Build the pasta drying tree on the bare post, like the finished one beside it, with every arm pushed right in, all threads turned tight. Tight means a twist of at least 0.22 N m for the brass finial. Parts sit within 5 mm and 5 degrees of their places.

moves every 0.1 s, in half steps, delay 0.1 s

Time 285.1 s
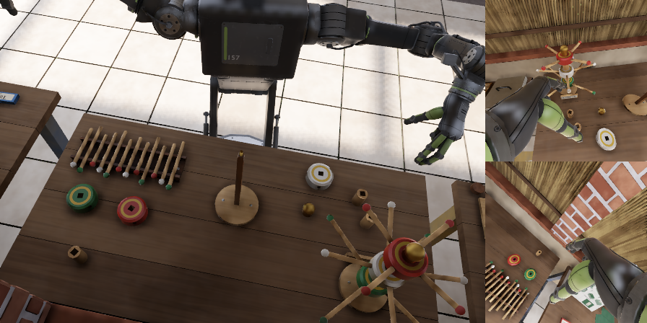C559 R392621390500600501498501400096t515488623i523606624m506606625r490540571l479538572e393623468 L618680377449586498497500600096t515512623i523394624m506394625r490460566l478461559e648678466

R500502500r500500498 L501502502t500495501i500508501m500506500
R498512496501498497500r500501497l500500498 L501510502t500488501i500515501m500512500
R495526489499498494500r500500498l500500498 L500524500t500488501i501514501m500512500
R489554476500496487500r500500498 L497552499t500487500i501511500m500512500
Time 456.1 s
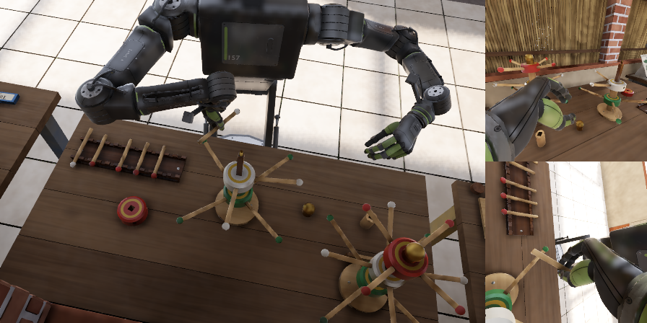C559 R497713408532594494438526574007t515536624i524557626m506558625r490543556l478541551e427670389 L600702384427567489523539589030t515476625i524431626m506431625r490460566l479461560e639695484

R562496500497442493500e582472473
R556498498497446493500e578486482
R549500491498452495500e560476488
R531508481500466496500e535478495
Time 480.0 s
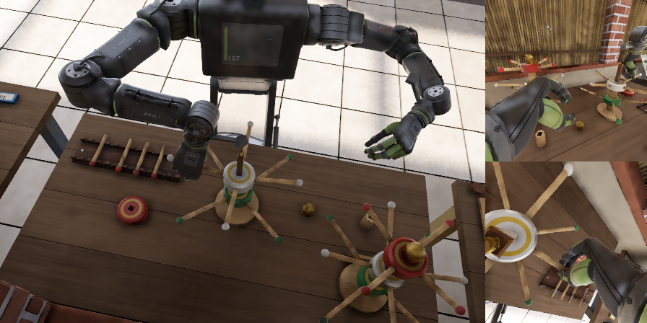C559 R480715374491585552473549417007t514536625i524558626m506559625r490543555l478542550e418660394 L599702384427567489523539589030t515476625i524431626m506431625r490460566l479461560e639695484

R503498501
R503498501
hold
hold
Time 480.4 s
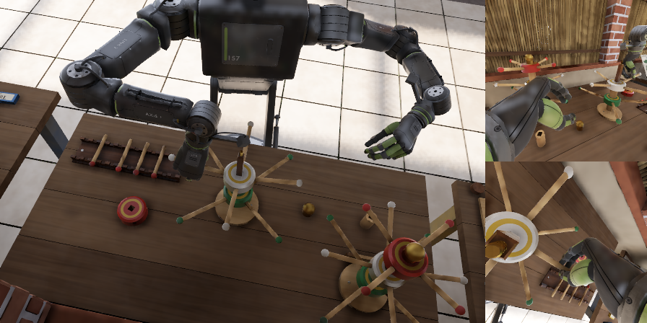C559 R481715374491585552473549417007t514536625i524558626m506558625r490543555l478542550e418660393 L599702384427567489523539589030t515476625i524431626m506431625r490460566l479461560e639695484

hold
R496500502
R492502501
R492502501
hold
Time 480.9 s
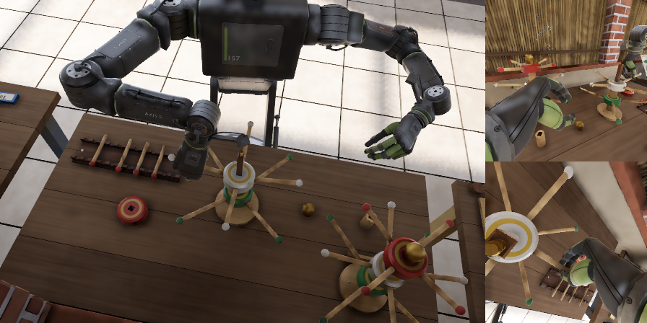C559 R480715374492585552473549417007t515536625i524558626m506558625r490543555l478542550e418660394 L600702384427567489523539589030t515476625i524431626m506431625r490460566l479461560e639695484

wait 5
R496500502t500507498i499496499m500497499
R498500501t499500500i500499500m500499500
Rt500498500i500502500m500502500
Rt500496500i500504500m500504500
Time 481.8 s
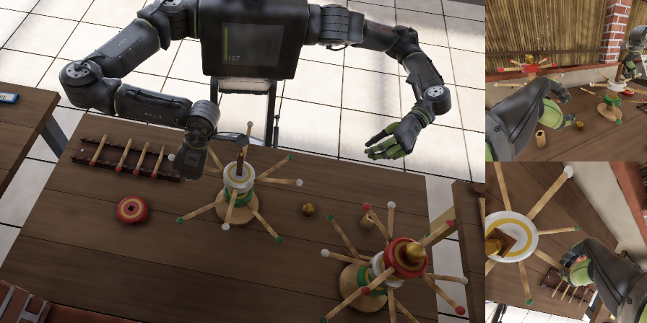C559 R480715374492585552473549417008t515535625i524559626m506559626r490543555l478542550e418660394 L600702384427567489523539589030t515476625i524431626m506431625r490460566l479461560e639695484

Rt500494499i500506499m500506499r500499502l500499501
Rm500504500r500498506l501498505
Rt500498500i500502500r500499505l500499504
Rt500495500i500505500m500505500r500497504l501498504
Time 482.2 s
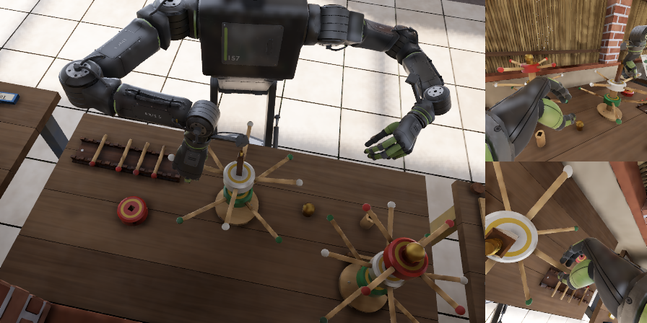C559 R480715374491585552473549417019t515530624i524564625m506564625r490542558l478541552e418660394 L599702384427567489523539589030t515476625i524431626m506431625r490460566l479461560e639695484

R493502503r500499505l501499504
R482504508502500499500l501499504
R464508517r500501503
R449510523502500499500r500500502
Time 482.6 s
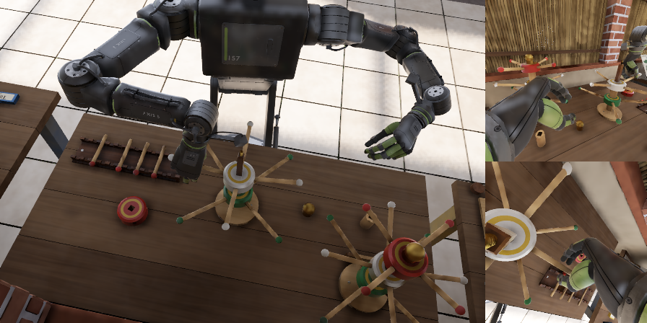C559 R478715375492584553473549417028t514525624i524569625m506569625r490540564l479539558e416661395 L600702384427567489523539589030t515476625i524431626m506431625r490460566l479461560e639695484

R439510526505502498500l500500501
R434512528508502499500
R433516531513502499500
R432522535516502497500
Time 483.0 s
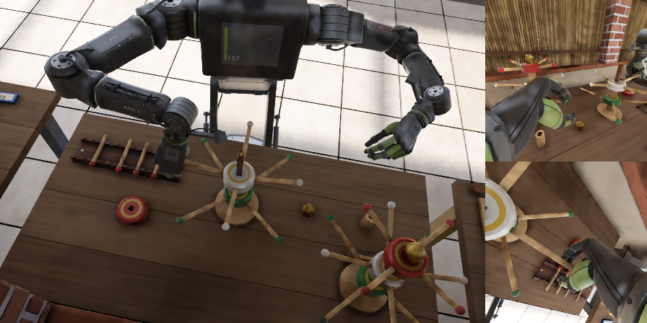C559 R466718380493583556473552419029t514525624i524569625m506569625r491540566l479539559e405662404 L599702384427567489523539589030t515476625i524431626m506431625r490460566l479461560e639695484

R444536541520504495500e462508546
R460548542521504497500e471516537
R476550539517504499500e484520523 Le498500501
R488546532513504499500
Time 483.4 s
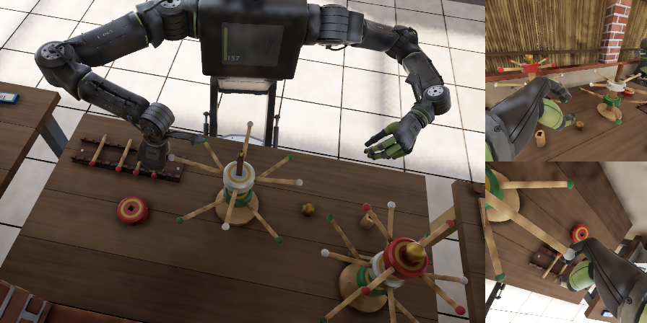C559 R454725389497574567473564428029t514525624i524569625m506569625r490540566l479539559e397666414 L599702385427567489523539589030t515476625i524431626m506431625r490460566l479461560e639695484

R496534524508502499500
R500516513
R501508506
hold
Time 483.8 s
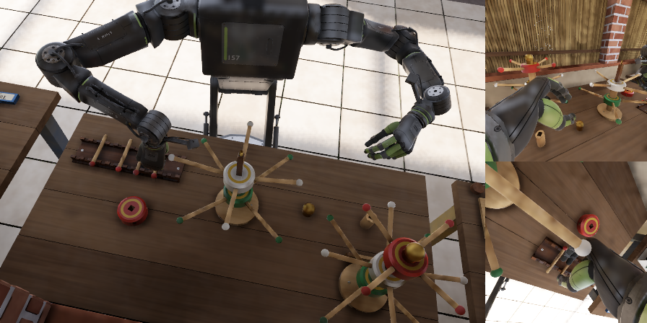C559 R453732395499569572472569433029t514525624i524569625m506569625r490540566l479539559e395668416 L599702384427567489522539589030t515476625i524431626m506431625r490460566l479461560e639695484

R500502500502500499500
hold
R500500500500500500500
hold
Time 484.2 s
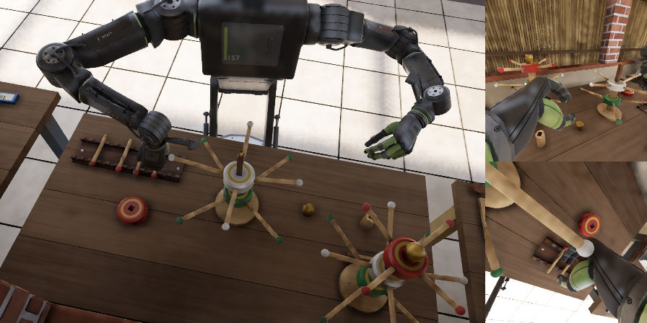C559 R453732395499569572472569434029t514525624i524569625m506569625r490540566l479539559e395669416 L599702384427567489523539589030t515476625i524431626m506431625r490460566l479461560e639695484

hold
hold
R502500499
R508498499
R514498498
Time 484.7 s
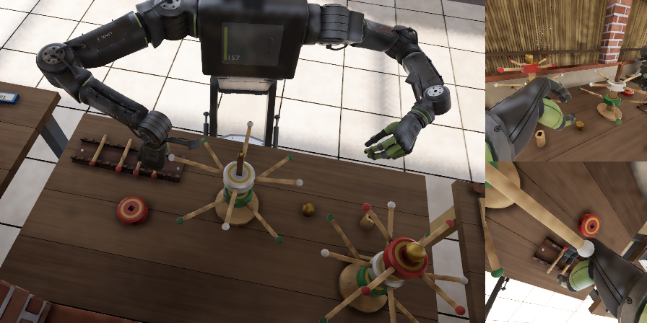C559 R453732395499569572472569433029t514525624i524569625m506569625r490540566l479539559e395669416 L599702384427567489523539589030t515476625i524431626m506431625r490460566l479461560e639695484

R518498496
R520500495
R521502497
R522504499
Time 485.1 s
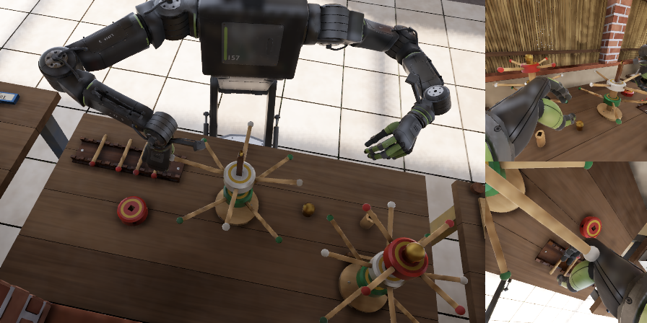C559 R457732394499569572472569433029t514525624i524569625m506569625r490540566l479539559e398669413 L599702384427567489523539589030t515476625i524431626m506431625r490460566l479461560e639695484

R527506497
R529504496
R529504496
R529504496
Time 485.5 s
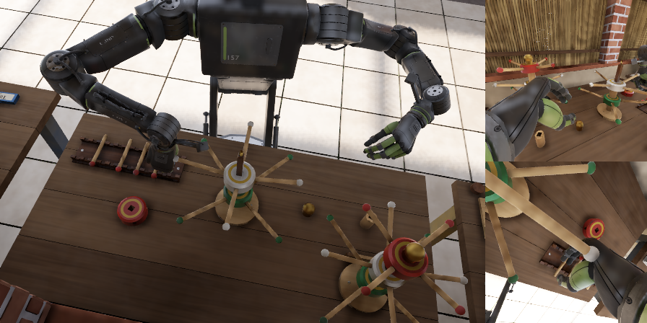C559 R461732393502570572472569433029t514525624i524569625m506569625r490540566l479539559e399670411 L599702384427568489523539589030t515476625i524431626m506431625r490460566l479461560e639695484

R527504497
R523504498
R519502498
R514502498
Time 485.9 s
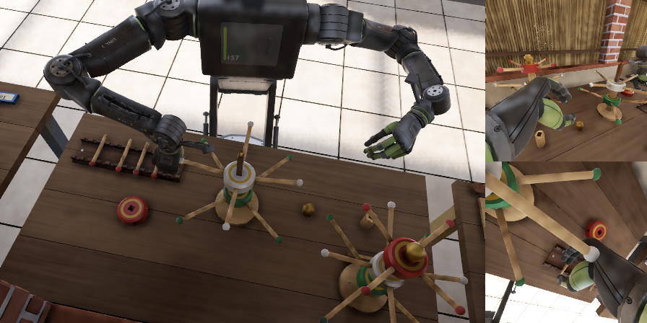C559 R464733393503570572472569434029t514525624i524569625m506569625r490540566l479539559e401671408 L599702385427568489523539589030t515476625i524431626m506431625r490460566l479461560e639695484

hold
hold
hold
hold
R509500500 L511510495t500511500i500489500m500489500
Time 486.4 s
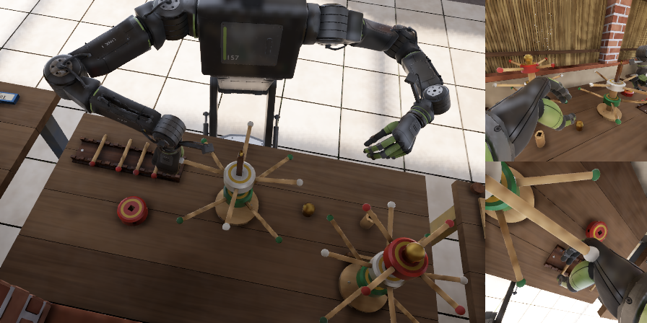C559 R464733393504570571472569433029t514525624i524569625m506569625r490540566l479539559e401671409 L599702385427568489523539589030t515476625i524431626m506431625r490460566l479461560e639695484

R505498502 L518520487500498504500t500513500i500487500m500487500
R494494501 L535542475500496509500
R481488498 L551564463501496513500
R473476484 L560580457506496513500e505518454
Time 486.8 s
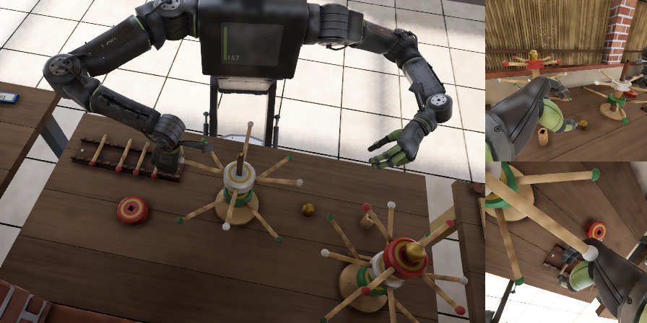C559 R463732393502570572473569433029t514525624i524569625m506569625r490540566l479539559e401671409 L605708381424564487519540590054t515488625i524418626m506418625r490460566l479461560e639697482

R465464467500494500500t501493500i500506500m500506500 L558590454508496507500e507514444
R455466450494490492500t501482500i500518500m500518500 L554590454511496499500e510506436
R447476441490486483500t500471500i500529500m500529500 L545582453515498493500
R436500437487480471500t500472500i500528500m500530500 L533568452520498482500
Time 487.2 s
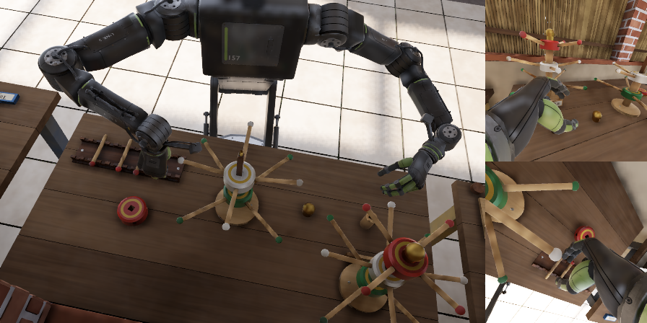C559 R455725384500572570479568430052t515514624i524581626m506581626r490540566l479539559e398667412 L617727370422561490515534593056t515489625i524418626m506418625r490460566l479461560e640700469

R424524436483474462500t500479498 L522554452523500474500
R418540441477470455500i500508498 L513538457523500470500
R421546448473470455500i500503499 L504524461523500468500
R427548456468472458500 L499514465518502468500
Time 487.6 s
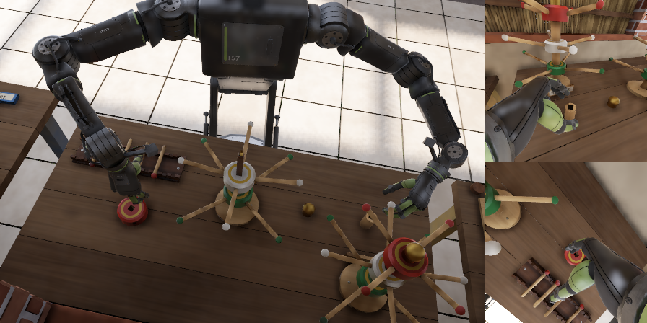C559 R439731370509579560513559420096t515488623i524604625m506606625r490540566l479539559e391669423 L622739360435576502520515597056t515489625i524418626m506418625r490460566l479461560e642697455

R437548463465474457500 L496508471516502473500
R447544471463478457500 L496502482511500482500
R456538476461482458500 L499500492506500489500
R467530480465486461500e499522512 L499500498
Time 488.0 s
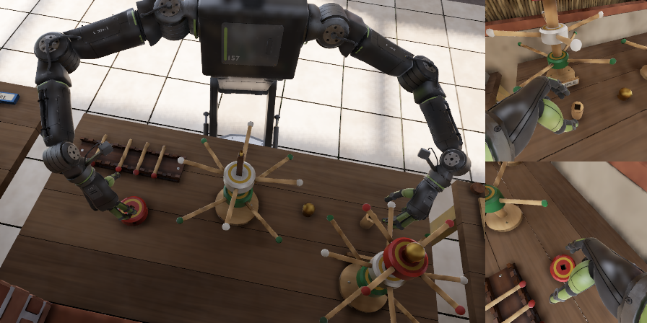C559 R427741362527587542543528414096t515488623i524606624m506606625r490540566l479539559e388674432 L622740355449585511522501597056t515489625i524418626m506418625r490460566l479461560e643693446

R475524483472490467500e503522503
R483516488481492478500
R491510495488496488500
hold
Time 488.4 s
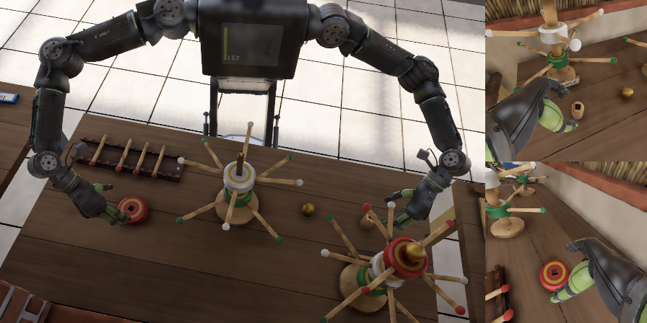C559 R422746358543586528552502415096t515488623i524606624m506606625r490540566l479539559e388679433 L621740354450586512523500597056t515489625i524418626m506418625r490460566l479461560e643693446

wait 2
R500500500
hold
L499500503
hold
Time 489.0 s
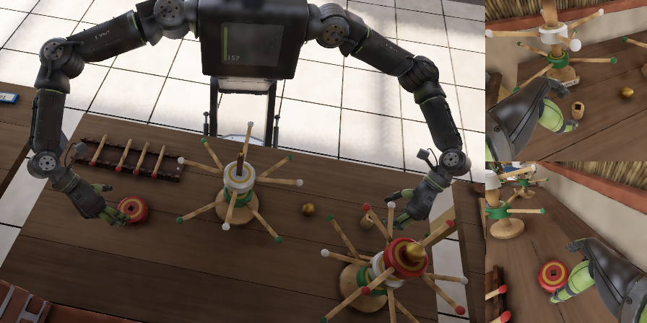C559 R422746358544586527552500415096t515488623i524606624m506606625r490540566l479539559e388679434 L621740355450586512523500597056t515489625i524418626m506418625r490460566l479461560e643693446

hold
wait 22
L496506500
L490516498
L480534496
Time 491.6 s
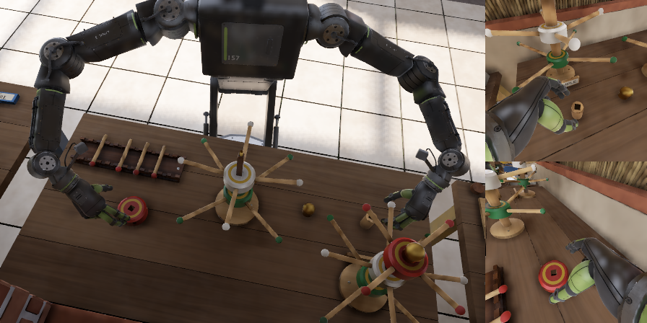C559 R422746358544586527552500415096t515488623i524606624m506606625r490540566l479539559e388679434 L621741355450586512523500597056t515489625i524418626m506418625r490460566l479461560e643693446

L473548495
L474552496
L478550499t500494500i500505500m500505500
L483540501e491514495
